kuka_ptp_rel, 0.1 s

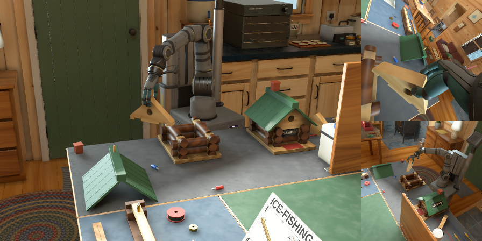R joints 34 -2 -30 105 3 39 -7, 273 -387 1009, 0 0 -100, 52 -85 0, 28, tips 14 19 104, 19 59 105, 4 59 105. Torso joints 453. Base. Camera 1806 -1110 1573, -82 46 -35, 49 87 0

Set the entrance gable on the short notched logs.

PTP_REL {A1 -0.96, A2 -2.93, A3 0.11, A4 2.12, A5 0.74, A6 0.87, A7 -3.51}
GRIP(13.0)
